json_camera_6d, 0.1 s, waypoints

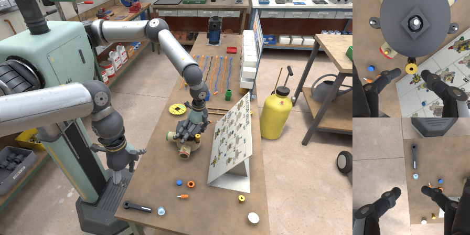R -160 191 657, 5 75 66, 22 -65 73, 36, tips 0 -28 145, 23 99 133, 0 26 147, -23 101 131. L 103 69 955, 5 76 65, 86 -36 36, 36, tips 0 27 145, 23 -100 131, 0 -26 147, -23 -103 129. Base. Camera 857, -5 -76 -65
{"right": {"position": [-0.160, 0.191, 0.657], "rotation": [-0.975, -0.103, 0.199, 0.217, -0.651, 0.728], "gripper": 0.036, "thumb": [0.000, -0.028, 0.145], "index": [0.023, 0.099, 0.133], "middle": [0.000, 0.026, 0.147], "ring": [-0.023, 0.101, 0.131]}, "left": {"position": [0.103, 0.069, 0.955], "rotation": [-0.506, -0.540, 0.673, 0.861, -0.360, 0.358], "gripper": 0.036, "thumb": [0.000, 0.027, 0.145], "index": [0.023, -0.100, 0.131], "middle": [0.000, -0.026, 0.147], "ring": [-0.023, -0.103, 0.129]}, "base": [0.000, 0.000, 0.000]}

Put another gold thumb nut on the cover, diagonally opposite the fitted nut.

{"right": {"position": [-0.160, 0.190, 0.657], "rotation": [-0.975, -0.102, 0.199, 0.217, -0.650, 0.728], "gripper": 0.036, "thumb": [0.000, -0.028, 0.145], "index": [0.023, 0.103, 0.129], "middle": [0.000, 0.027, 0.147], "ring": [-0.023, 0.103, 0.129]}, "left": {"position": [0.099, 0.028, 0.938], "rotation": [-0.621, -0.486, 0.616, 0.783, -0.433, 0.447], "gripper": 0.039, "thumb": [0.000, 0.029, 0.145], "index": [0.023, -0.103, 0.129], "middle": [0.000, -0.028, 0.147], "ring": [-0.023, -0.102, 0.129]}, "base": [0.000, 0.000, 0.000]}
